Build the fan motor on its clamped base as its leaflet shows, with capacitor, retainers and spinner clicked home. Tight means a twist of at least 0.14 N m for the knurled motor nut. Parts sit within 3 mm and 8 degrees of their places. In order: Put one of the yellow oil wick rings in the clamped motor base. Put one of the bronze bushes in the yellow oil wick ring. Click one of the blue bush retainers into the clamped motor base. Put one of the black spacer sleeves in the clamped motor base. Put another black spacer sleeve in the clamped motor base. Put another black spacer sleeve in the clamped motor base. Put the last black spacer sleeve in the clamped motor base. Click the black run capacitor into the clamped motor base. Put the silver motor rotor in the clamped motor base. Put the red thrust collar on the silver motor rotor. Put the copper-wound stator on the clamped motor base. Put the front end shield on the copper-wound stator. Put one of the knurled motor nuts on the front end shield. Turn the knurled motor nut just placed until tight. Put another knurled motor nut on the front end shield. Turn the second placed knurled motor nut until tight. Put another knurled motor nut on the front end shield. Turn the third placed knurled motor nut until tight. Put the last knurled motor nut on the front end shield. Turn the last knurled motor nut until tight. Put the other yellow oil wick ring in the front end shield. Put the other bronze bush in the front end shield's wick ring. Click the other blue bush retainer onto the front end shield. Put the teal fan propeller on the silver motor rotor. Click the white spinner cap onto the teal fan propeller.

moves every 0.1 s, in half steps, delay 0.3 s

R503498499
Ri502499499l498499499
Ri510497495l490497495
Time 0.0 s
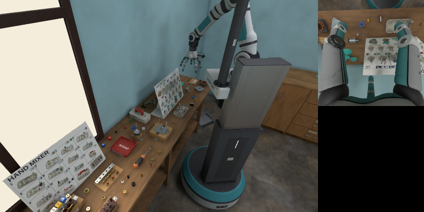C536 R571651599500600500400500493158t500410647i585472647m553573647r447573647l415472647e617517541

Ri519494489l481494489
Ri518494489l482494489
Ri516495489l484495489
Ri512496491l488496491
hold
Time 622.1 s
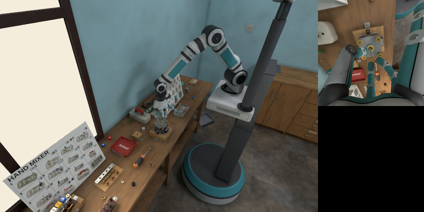C536 R508692482505600501494501400033t500475647i613463629m514520646r486520646l389464631e576560500

R571482522502520501500
R590500533501522503500
R599512549502526501500
R591520574500530500500
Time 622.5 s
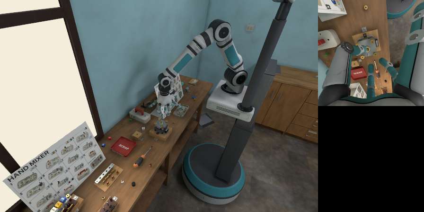C536 R515683485505600500485501401047t500469647i613463629m518525646r481525647l389464631e585553502

R577524594500534500500
R567524608502534501500
R561524612502534501500
R558526613502534501500
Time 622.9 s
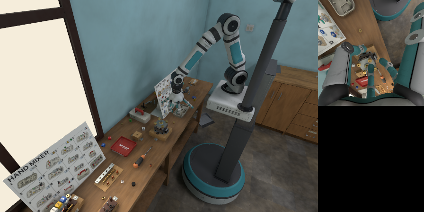C536 R536687498504600500464501407047t500469647i613463629m518526646r481526647l389464631e597546508

R556526613504536501500
R556524613504536501500
R558524613502536501500
R558526615502536501500
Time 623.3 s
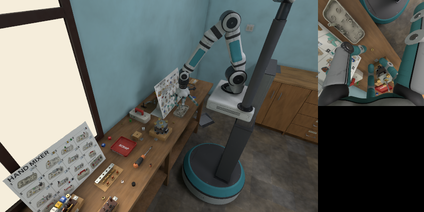C536 R549693522503600499440501420047t500469647i613463629m518526646r481526647l389464631e601544516

R558526615504536501500
R558526615502534501500
R556524614502534501500
R558526615503534499500
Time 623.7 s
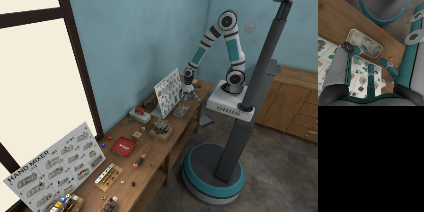C536 R562699547501600499420500440047t500469647i613463629m518526646r481526647l389464631e602544527

R558526615503532499500
R557526617502530501500
R556526614504528501500
R554524607503524499500
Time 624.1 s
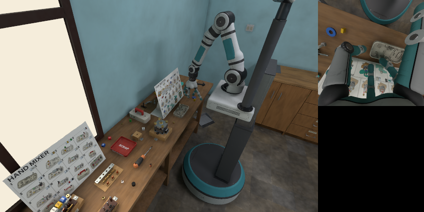C536 R574704572501600498407500463047t500469647i613463629m518526646r481526647l389464631e603548542

R548522599503520499500
R538516579503514499500
R527510556503508499500
R515506531502504501500
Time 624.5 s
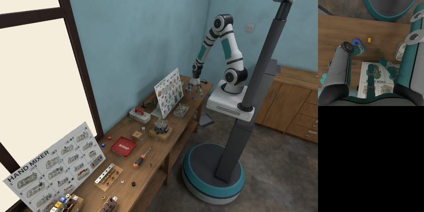C536 R587710596500600499402499482047t500469647i613463629m518526646r481526647l389464631e607554558

hold
hold
hold
hold
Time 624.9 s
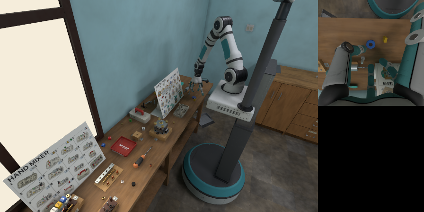C536 R592713607499600499401499488047t500469647i613463629m518526646r481526647l389464631e610558566

hold
R501498498
hold
R501500498
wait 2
R503518499
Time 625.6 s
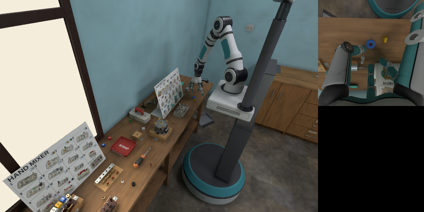C536 R591712606499600500401499488047t500469647i613463629m518526646r481526647l389464631e610558566

R503540499
R503552499501502498500
R503552499
R503546499
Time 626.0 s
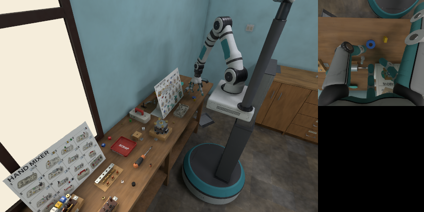C536 R591714606499600500401499488047t500469647i613463629m518526646r481526647l389464631e609559567

R503536499
R502528501
R501522498
R501518498
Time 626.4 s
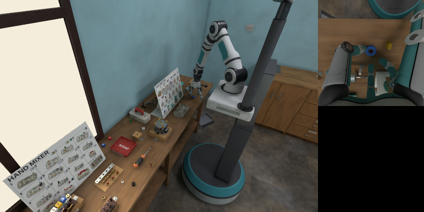C536 R592726606500600500401500489047t500469647i613463629m518526646r481526647l389464631e606568575

R501514498
hold
hold
hold
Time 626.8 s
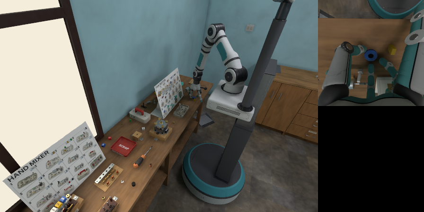C536 R592732606500600500401500489047t500469647i613463629m518526646r481526647l389464631e604572578

Rt500503500m498497500r502498500l498500498
Rt500505500m498496500r503496500
Rt500505500m498496500
Rt500505500m497496500r503496500l498499498
Rt500505500m497496500r503496500
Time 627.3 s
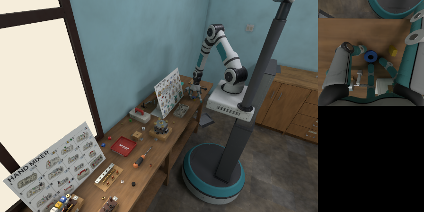C536 R592733606500600500401500489044t500470647i613463629m517524646r482525646l389464631e604573578

Rt500505500m497496500r503496500
Rt500503500m497496500r503496500
Rt500501499i499500501m499499499r501499499
Ri498501502l500500499
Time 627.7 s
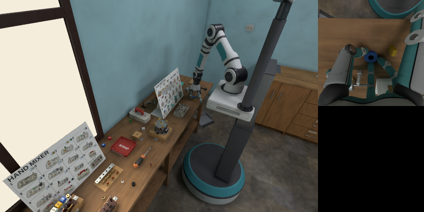C536 R592733606500600500401500489033t500476647i613463629m515520647r485520647l389464631e604573578

Ri497501503r500500499
Rt500502499l501500500
hold
hold
R503490499
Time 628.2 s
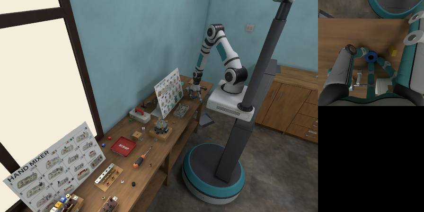C536 R592733606500600500401500489033t500476647i611464631m514520647r486520647l392465633e604573578

R503482499
R503476499
R501472498m500499500
R500462500
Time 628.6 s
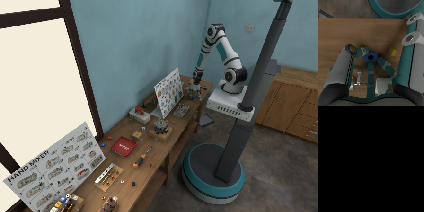C536 R592731606500600500401500489033t500476647i610464632m514520646r485520647l394465635e604572578

R500452500
R501438498
R497424490
R478418467500502500500m499499499
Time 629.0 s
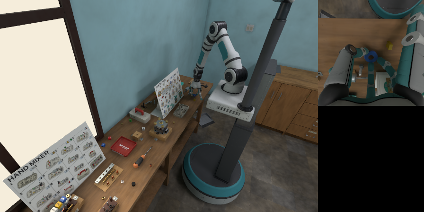C536 R592724606500600500401500489033t500476647i610464632m515520647r485520647l394465635e606567574

R458422439500506500500
R441446414500506500500
R430474397497506501500
R425486394497508501500
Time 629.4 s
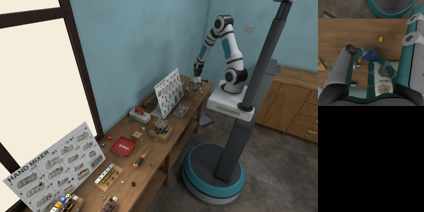C536 R588708601500600501400500490033t500476647i610464632m515520647r485520647l394465635e609556562

R425486394499508502500
R425486392499508502500
R425486392497508501500
R425488394497508501500
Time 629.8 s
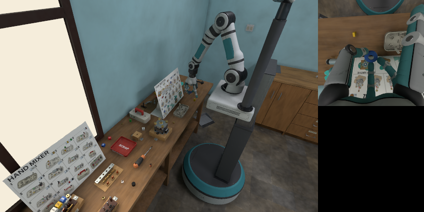C536 R572701579500600501400500496033t500476647i610464632m515520646r485520647l394465635e605549546

R424486396497506501500
R425486394497506501500
R425486392497506501500
R425486392497504501500
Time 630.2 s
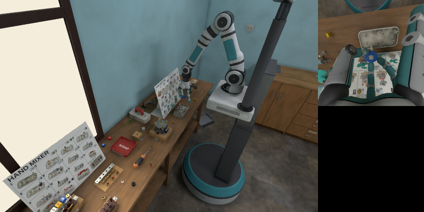C536 R555698556501600501400500502033t500476647i610464632m515520646r485520647l394465635e599547533

R425486394
R425488394
R425488394
R425486394
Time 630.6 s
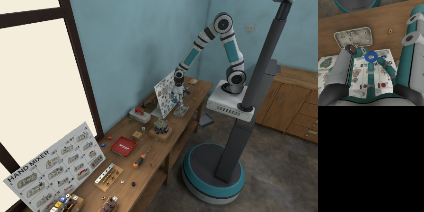C536 R538695532501600501400501505033t500476647i610464632m515520646r485520647l394465635e594547523

R426486394
R436486398
R447488403
R462490421
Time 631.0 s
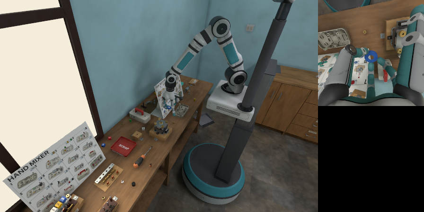C536 R521692508501600501400501505033t500476647i610464632m515520646r485520647l394465635e587551513

R476492441
R484494454
R488496462
R495504479
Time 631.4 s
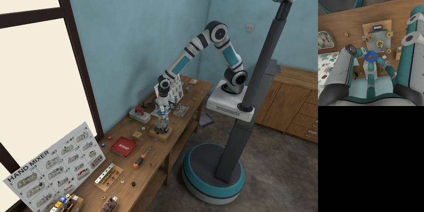C536 R510690489501600501400500505033t500476647i610464632m515520646r485520647l394465635e581555504

R500512494
R504514501
R503516503
R503526503
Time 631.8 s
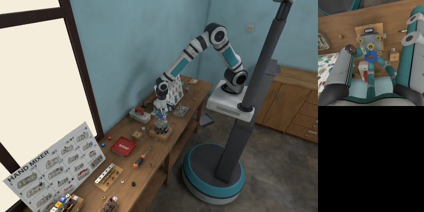C536 R507691482500600500400500505033t500476647i610464632m515520646r485520647l394465635e579557501

R502534501
R503538499
R502536501
R504520501
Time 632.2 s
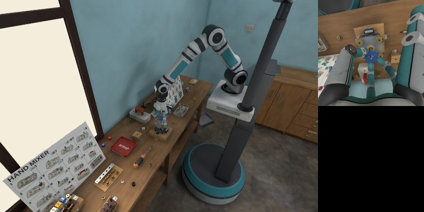C536 R507696482500600500400500505033t500476647i610464632m515520646r485520647l394465635e577559500

hold
hold
hold
hold
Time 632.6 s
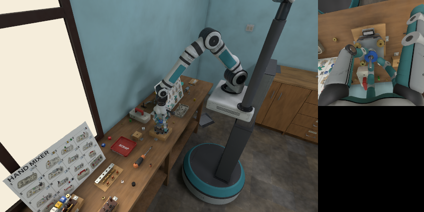C536 R507702482500600500400500505033t500476647i610464632m515520646r485520647l394465635e573563499

hold
hold
R504496501
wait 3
R503500503
